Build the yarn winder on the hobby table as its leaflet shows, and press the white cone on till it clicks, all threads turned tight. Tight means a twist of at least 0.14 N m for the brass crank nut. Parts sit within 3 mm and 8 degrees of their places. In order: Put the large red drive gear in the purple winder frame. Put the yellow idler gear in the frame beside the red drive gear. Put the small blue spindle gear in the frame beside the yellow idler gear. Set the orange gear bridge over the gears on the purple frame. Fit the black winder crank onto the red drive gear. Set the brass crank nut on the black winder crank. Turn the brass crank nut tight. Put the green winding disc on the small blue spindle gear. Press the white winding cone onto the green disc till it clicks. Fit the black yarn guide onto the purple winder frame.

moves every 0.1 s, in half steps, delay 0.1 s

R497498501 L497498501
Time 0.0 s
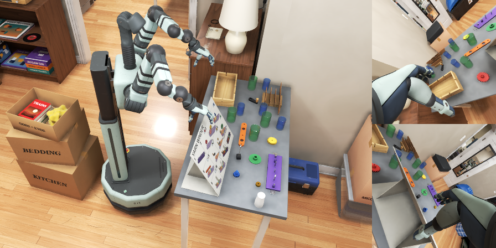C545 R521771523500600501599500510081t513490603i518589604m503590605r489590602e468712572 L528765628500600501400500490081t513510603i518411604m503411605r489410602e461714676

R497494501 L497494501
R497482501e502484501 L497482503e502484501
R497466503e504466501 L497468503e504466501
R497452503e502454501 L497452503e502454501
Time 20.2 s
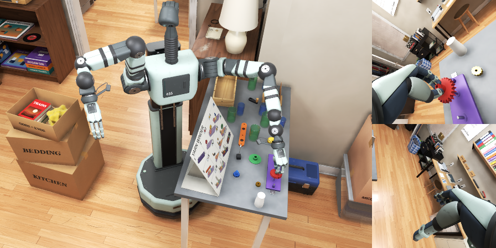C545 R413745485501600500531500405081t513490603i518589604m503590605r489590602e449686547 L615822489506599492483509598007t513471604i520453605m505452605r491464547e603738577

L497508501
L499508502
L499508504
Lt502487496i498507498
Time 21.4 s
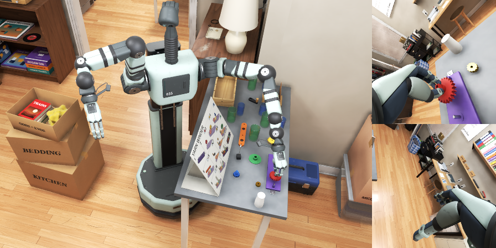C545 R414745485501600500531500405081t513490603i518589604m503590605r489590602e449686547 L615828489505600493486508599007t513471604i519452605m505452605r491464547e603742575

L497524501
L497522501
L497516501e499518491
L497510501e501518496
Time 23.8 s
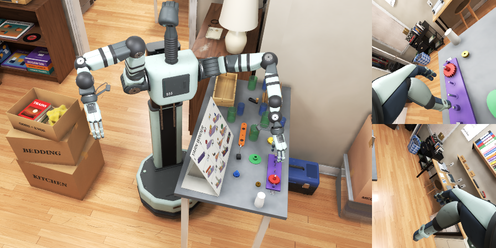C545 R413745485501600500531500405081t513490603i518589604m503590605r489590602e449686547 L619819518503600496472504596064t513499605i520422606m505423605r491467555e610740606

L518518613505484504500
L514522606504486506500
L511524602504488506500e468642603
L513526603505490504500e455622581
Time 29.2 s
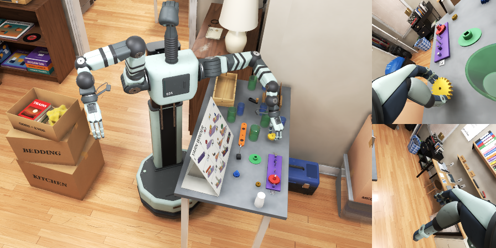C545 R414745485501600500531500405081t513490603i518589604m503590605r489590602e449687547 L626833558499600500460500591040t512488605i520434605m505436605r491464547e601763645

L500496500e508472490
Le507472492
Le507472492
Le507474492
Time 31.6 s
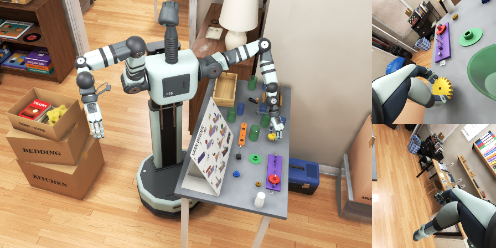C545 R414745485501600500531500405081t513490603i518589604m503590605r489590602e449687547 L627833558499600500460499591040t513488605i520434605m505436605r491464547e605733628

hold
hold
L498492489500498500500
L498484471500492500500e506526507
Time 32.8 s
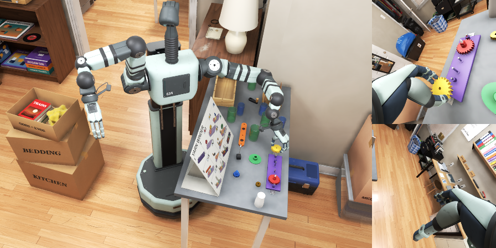C545 R414745484501600500531500405081t513490603i518589604m503590605r489590602e449686547 L623822521492600502420492560039t513487605i521435605m504437605r491464547e609771599

L481506397503468503500e474478369
L485522420e475480407
L490534452e481494448
L495532479e489504477
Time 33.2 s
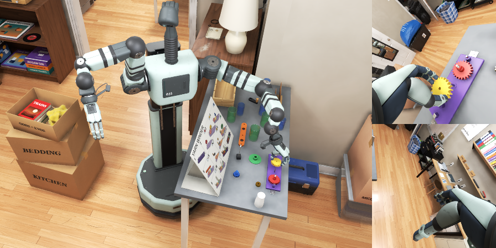C545 R413745484501600500531500405081t513490603i518589604m503590605r489590602e449686547 L620826503489599503413489548039t513487605i521436605m504437605r491464547e604767578

L498522495498500499500t501479495i498510498m501511497
Lt501483497i498508499m501509498
L499502502
R497500501
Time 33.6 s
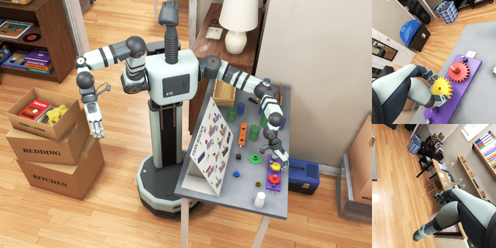C545 R414745485501600500531500405081t513490603i518589604m503590605r489590602e449686547 L620829502489599502413490548039t513488605i521436605m504437605r491464547e603768578

hold
hold
L499504497501504498500
L498508493503508497500
L498506493
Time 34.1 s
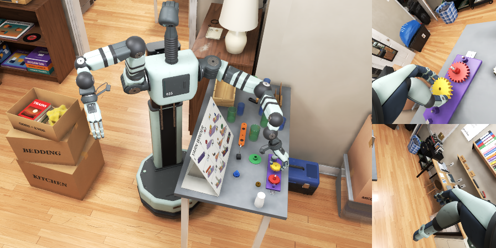C545 R414745485501600500531500405081t513490603i518589604m503590605r489590602e449686547 L620830502490599503414490550039t513488605i521436605m504437605r491464547e603768577

L499500497
hold
hold
L499500504
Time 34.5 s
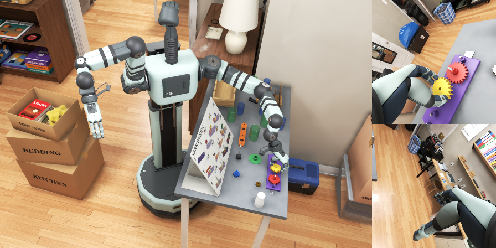C545 R413745485501600500531500405081t513490603i518589604m503590605r489590602e449686547 L620831501491600504415490551039t513488605i521436605m504437605r491464547e603768577

L499502502
L497506501
L497508501
L497508501
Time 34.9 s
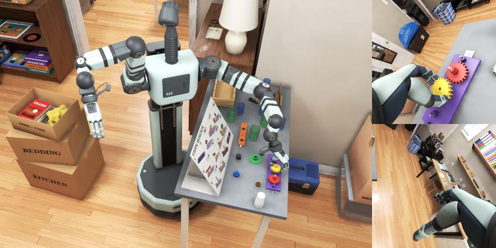C545 R414745485501600500531500405081t513490603i518589604m503590605r489590602e449686547 L620832501491600504415490551039t513488605i521436605m504437605r491464547e603769577

L499508502
hold
hold
hold
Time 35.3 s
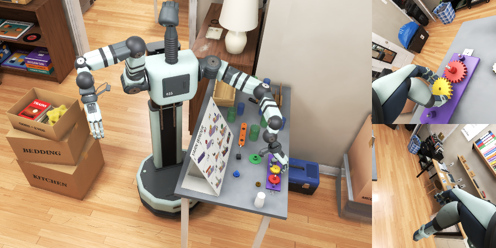C545 R414745485501600500531500405081t513490603i518589604m503590605r489590602e449686547 L620833501491600504415490551039t513488605i521436605m504437605r491464547e603770577

L497500501
L497502501
L497512503
L499520504
L499518502
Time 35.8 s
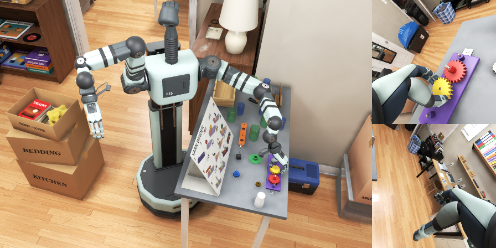C545 R413745485501600500531500405081t513490603i518589604m503590605r489590602e449686547 L620835501491600504415490551039t513488605i521436605m504437605r491464547e602770577

L497510501
L497504501
hold
hold
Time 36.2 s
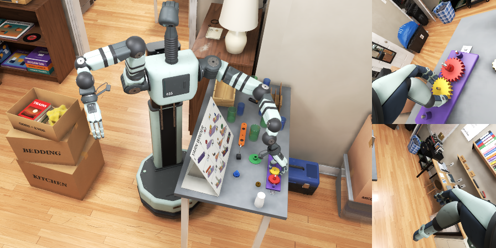C545 R413745485501600500531500405081t513490603i518589604m503590605r489590602e449686547 L620837501491600504415490551039t513488605i521436605m504437605r491464547e602771577

hold
L497498501t501483497i498507499
Lt500489499i499503500m501503499r500500502
L499496502t500501500i499494500m501493500r500502505
Lt500509500i499488500m501487500r500501505
Lt500511500i499488500m501486500r500501505
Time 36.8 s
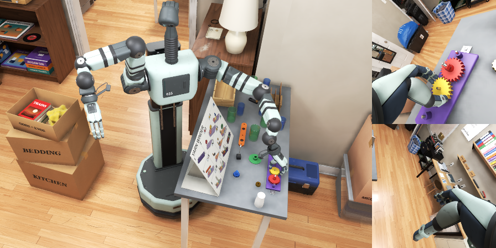C545 R413745485501600500531500405081t513490603i518589604m503590605r489590602e449686547 L620837501491599504415490551046t513489605i520430606m505431605r491466551e602771577

Lt500511500m500491500r500501505
Lt500505500i500497500
hold
L497496501
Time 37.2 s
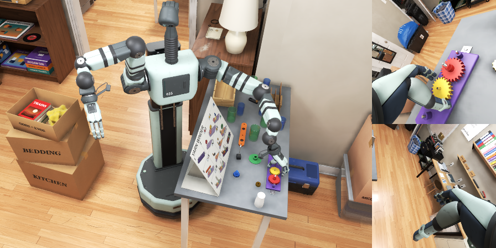C545 R414745485501600500531500405081t513490603i518589604m503590605r489590602e449686547 L620837501491599504415490551064t513499605i520422606m505422605r491467556e602771577

L497490501t500499500
L497474501
L495458502500504500500
L477438504500518500500
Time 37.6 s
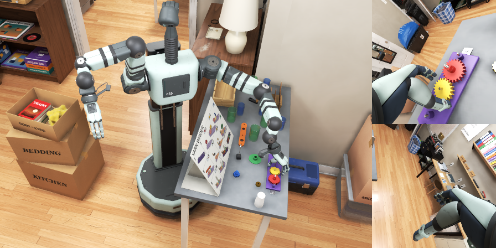C545 R414745485501600500531500405081t513490603i518589604m503590605r489590602e449686547 L620833501491600504415490552064t513498605i520422606m505422605r491467556e603769577

L453426506499536497500
L425430502497550497500e515466523
L401448497497558497500e515458518
L387472494497560497500e509470510
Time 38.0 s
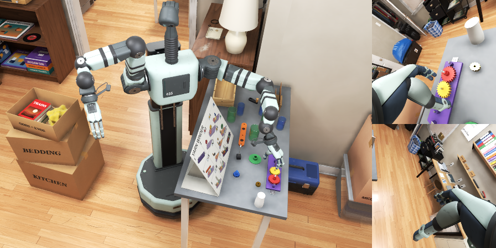C545 R414745485501600500531500405081t513490603i518589604m503590605r489590602e449686547 L605819501495600504436494577064t513498605i520422606m505422605r491467556e606761582

L381492492497562497500
L381510492494562498500
L386522492494560498500
L396530493494556498500
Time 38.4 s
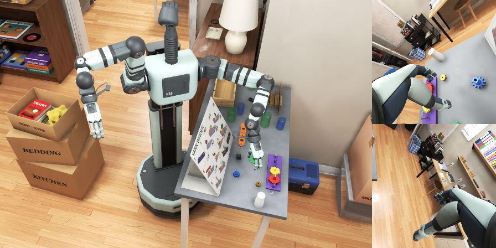C545 R413745485501600500531500405081t513490603i518589604m503590605r489590602e449686547 L581820500499600502476498597064t513498605i520422606m505422605r491467556e606761582

L412534495496548500500e492528488
L445532499497528501500
L477526500
L493514502
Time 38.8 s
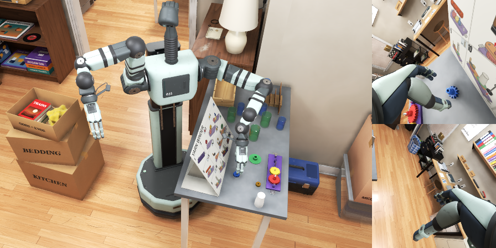C545 R413745485501600500531500405081t513490603i518589604m503590605r489590602e449687547 L568827499500600500499500600064t513498605i520422606m505422605r491467556e605766580

hold
hold
hold
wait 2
L502500501
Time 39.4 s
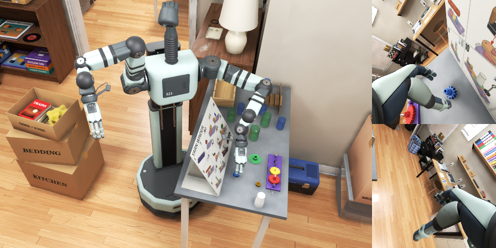C545 R413745485501600500531500405081t513490603i518589604m503590605r489590602e449687547 L568828499500600500498500600064t513498605i520422606m505422605r491467556e605766580

hold
hold
hold
L500510504t500498500i500502500m500503500
L502524507t500495500i500505500m500507500
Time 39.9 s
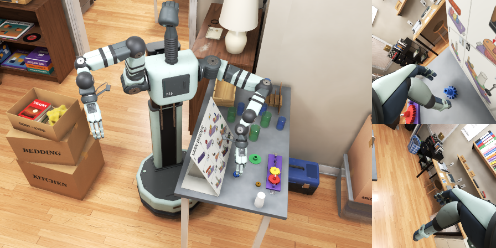C545 R413745485501600500531500405081t513490603i518589604m503590605r489590602e449687547 L568828499500600500498500600063t513498605i520422606m505422605r491467556e605766580

L504536508t500491500i500509500m500510500
L502540507500502500500t500490500i500510500m500511500
L500534504t500490500i500510500m500511500
L499524504t500491500i500504500m500505500
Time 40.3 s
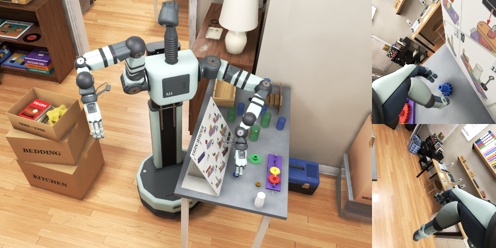C545 R413745485501600500531500405081t513490603i518589604m503590605r489590602e449687547 L569836500500600501499499600044t513489605i520432606m505433606r491467556e605769581

L499512502t500497500i500505500m500504500
Lt500497500i500504500
Lt500498499i500504499m500503499r500500499
Lt500490498i500506499m500506499r500500498
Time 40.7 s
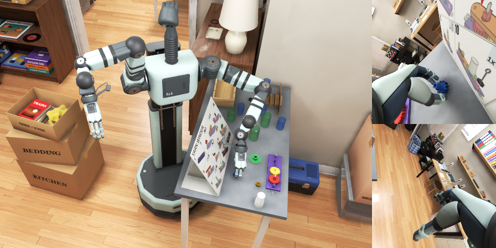C545 R413745485501600500531500405081t513490603i518589604m503590605r489590602e449687547 L569838500500600500499500600033t513484605i520438606m505439605r491467556e605770582

Lt500498500i500502500m500502500r500499500
Lt500497500i500504500m500504500
Lt500498501i500504501m500504501r500500501
Li500505500
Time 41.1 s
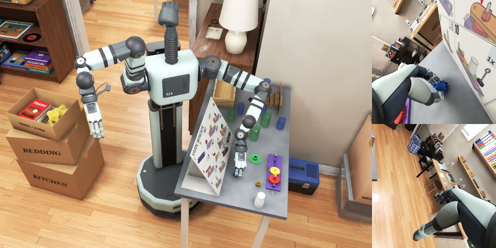C545 R413745485501600500531500405081t513490603i518589604m503590605r489590602e449687547 L569838500500600500499500600024t513479604i520442605m505443605r491466555e605770582

Lt500496500i500505500m500505500
Lt500495500i500506500m500506500
Lt499495500i500506500m500506500
Lt499500500i500506500m500506500
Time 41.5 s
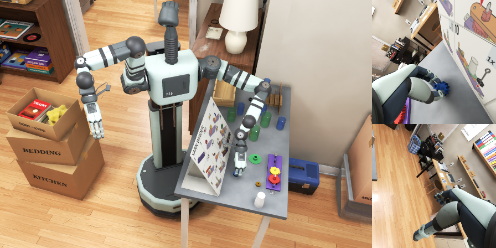C545 R413745485501600500531500405081t513490603i518589604m503590605r489590602e449687547 L569838500500600500499500600014t513475605i520448606m505449606r491466556e605770582

Lt500494498i499503498m500503498
Lt502485495i499506497m500505496r500500498
Lt503476491i498508496m500508495
Lr500500497
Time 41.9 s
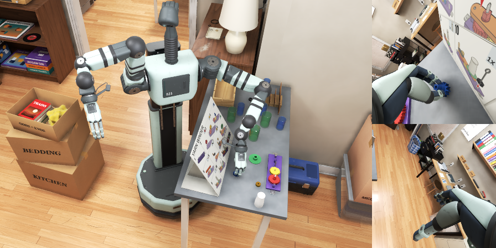C545 R413745485501600500531500405081t513490603i518589604m503590605r489590602e449687547 L569838500500600500499500600011t513474604i520450605m505451605r491466555e605770582

Li498510497m499510496
L497494501m499510495r500500498
L497486501i498511496r500500498
L499476502r500500498
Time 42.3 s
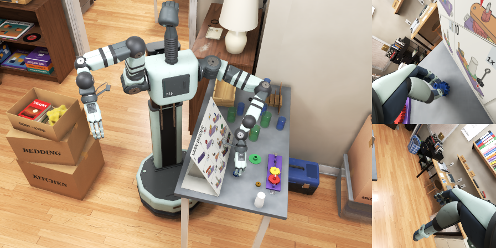C545 R413745485501600500531500405081t513490603i518589604m503590605r489590602e449687547 L569838500500600500499500600010t513472604i520450606m505450605r491466552e605770581

L499468502
L499466502r500500498e501492498
L499470502
L499482502
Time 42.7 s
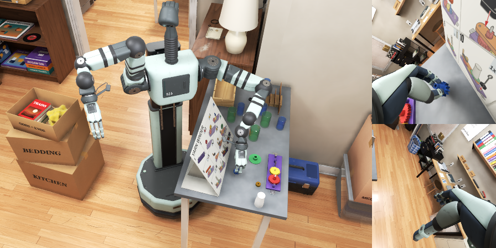C545 R413745485501600500531500405081t513490603i518589604m503590605r489590602e449687547 L569832500500600500499500600010t513473604i520450605m505451605r491466550e605767582

Lr500499498
hold
hold
L516490504
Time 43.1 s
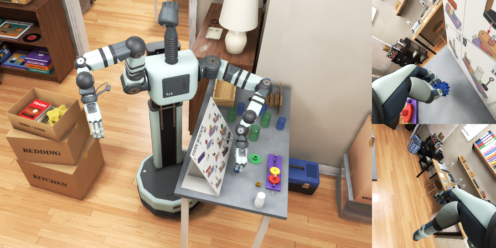C545 R413745485501600500531500405081t513490603i518589604m503590605r489590602e449687547 L569830500500600500499500600010t513473604i520450605m505451605r491465548e605767581

L535480509500498500500r500499499
L563466515498484499500
L584458520497466501500
L604454524496452500500
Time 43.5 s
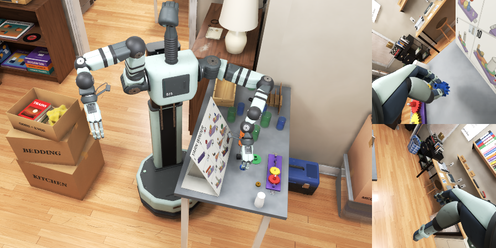C545 R413745485501600500531500405081t513490603i518589604m503590605r489590602e449687547 L581824502500600499487501599010t513473604i520450605m505451605r491464547e608763588

L619456529496444500500e512484543
L627468532496442500500
L624484533496444500500
L613502529498458499500
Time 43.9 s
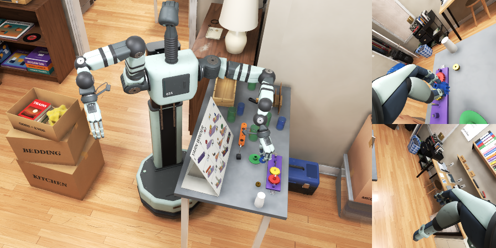C545 R414745485501600500531500405081t513490603i518589604m503590605r489590602e449686547 L607818508499600496449503586010t513473604i520450605m505451605r491464547e610760597

L593514526498472499500
L556522516
L524524509
L504516501501500498500
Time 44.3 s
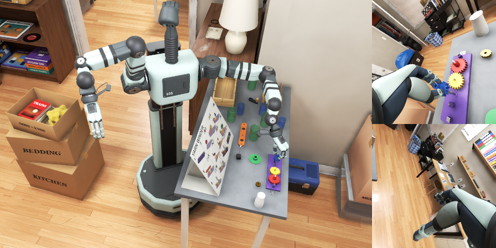C545 R414745485501600500531500405081t513490603i518589604m503590605r489590602e449686547 L621822511500600495438504579010t513473604i520450605m505451605r491464547e611760600

hold
hold
hold
hold
hold
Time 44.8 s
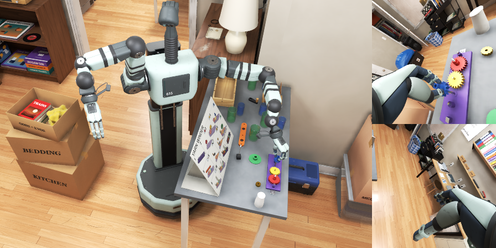C545 R414745485501600500531500405081t513490603i518589604m503590605r489590602e449686547 L621823511500600495438504579010t513473604i520450605m505451605r491464547e611760600

hold
L497496501
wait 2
L497498503
hold
L497502503
L498512506
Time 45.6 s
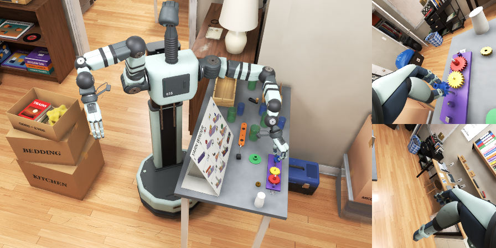C545 R414745485501600500531500405081t513490603i518589604m503590605r489590602e449686547 L621823511500600495438504579010t513473604i520450605m505451605r491464547e611760600

L498514506
hold
hold
hold
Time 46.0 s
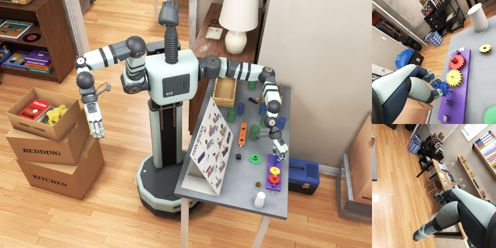C545 R414745485501600500531500405081t513490603i518589604m503590605r489590602e449686547 L621825512500600495438504579010t513473604i520450605m505451605r491464547e611761600

L497500501499500502500
L498502499
L500504500
L497506501
L497508501
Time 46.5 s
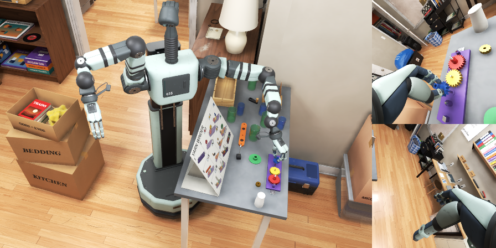C545 R414745485501600500531500405081t513490603i518589604m503590605r489590602e449686547 L621826512499600495438503579010t513473604i520450605m505451605r491464547e611761600

L497508501
Lt503480493i497512496r500499500
hold
hold
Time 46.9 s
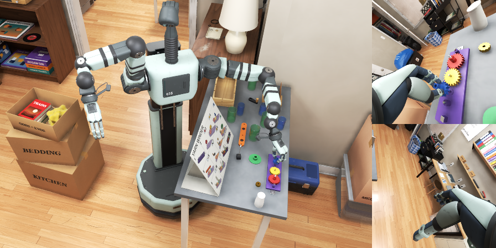C545 R414745485501600500531500405081t513490603i518589604m503590605r489590602e449686547 L621828512499600495438503579010t513473604i520450606m505451605r491464547e611761600

L497500501
L497504501
L499514502
L499522504e497516497
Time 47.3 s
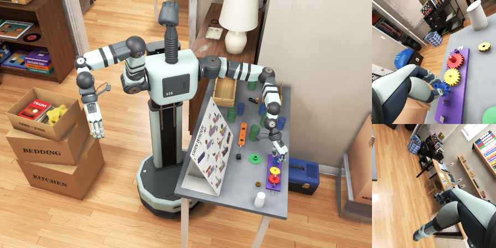C545 R414745485501600500531500405081t513490603i518589604m503590605r489590602e449686547 L621829511499600495438504579010t514473604i519450606m505451605r491463547e610762600

L497526503
L497526501
L497520501
L497510501t501480492i498512495m500509496
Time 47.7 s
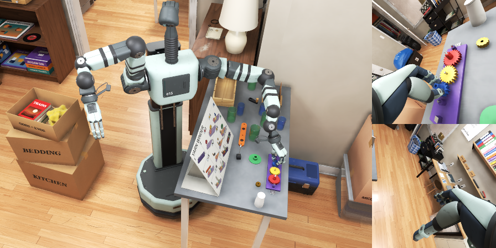C545 R414745485501600500531500405081t513490603i518589604m503590605r489590602e449686547 L621834512499600495438503579010t514473604i519450606m505451605r491463547e610765600

L497502501
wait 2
Lt500485495i499509497m499507497
L497498501t500495499i500503499m500502499
Lt500501500i500499500m500499500
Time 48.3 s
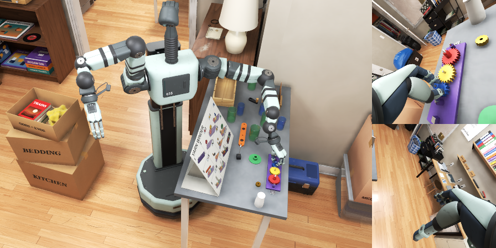C545 R414745485501600500531500405081t513490603i518589604m503590605r489590602e449686547 L621835511499600495438504579011t513473604i519450606m505450605r491463547e610765600

hold
Lt500501500i499499500m500499500
L499496502
L499494502t500503500i500497500m500497500
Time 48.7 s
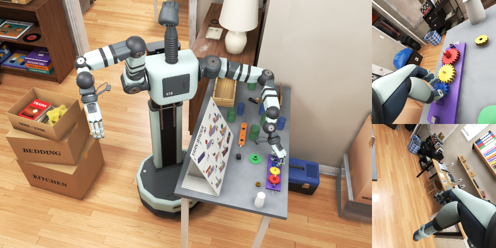C545 R414745485501600500531500405081t513490603i518589604m503590605r489590602e449686547 L621835512499600495438503579015t513475605i519447606m505448606r491463547e610765600

L499488502t500507499i500493499m500492499r500501502
L497476501t500509500i500489499m500489499r500502505
L496462500500502500500t500510500i501489500m500489500r500502505
L486448497500518500500t499510500i501490500m500490500r500502506
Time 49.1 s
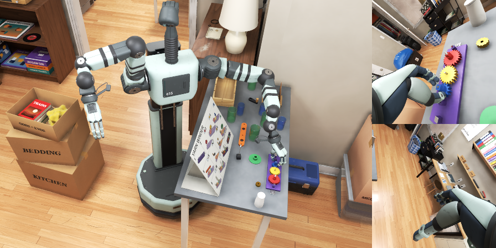C545 R414745485501600500531500405081t513490603i518589604m503590605r489590602e449686547 L621831512499600495439503579033t513483604i519438605m505438605r491465551e610763600

L477438492502538501500t499506500r500501504
L472436490502550501500
L468436488502556501500t500501500
L467438486503560499500r500500501
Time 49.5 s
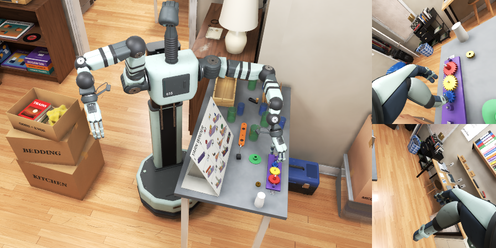C545 R414745485501600500531500405081t513490603i518589604m503590605r489590602e449686547 L616818510498600497468503595045t512489604i520432605m505432605r491466555e611758602

L467438486503560499500
L467438486502560501500e498486471
L466436488502560501500e496484464
L464436489501560498500e496482458
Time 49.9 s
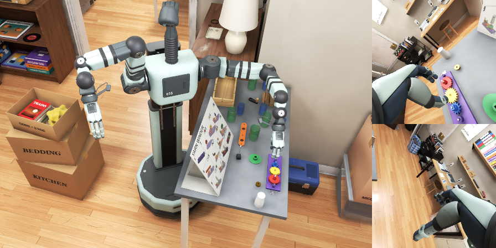C545 R414745485501600500531500405081t513490603i518589604m503590605r489590602e449686547 L609805507498600499512501599045t513490604i520432605m505432605r491466555e611755597

L464438489501558498500
L464440489501558498500
L464442489501556498500
L471452491501542498500e483458453
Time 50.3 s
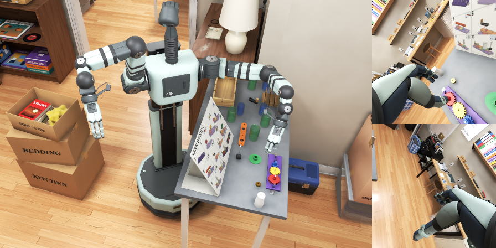C545 R414745485501600500531500405081t513490603i518589604m503590605r489590602e449686547 L602793504499600500552501586045t513490604i520432605m505432605r491466555e608748587

L481468495501524498500e486464469
L490482498500510500500e491478484
hold
L499498502500500500500
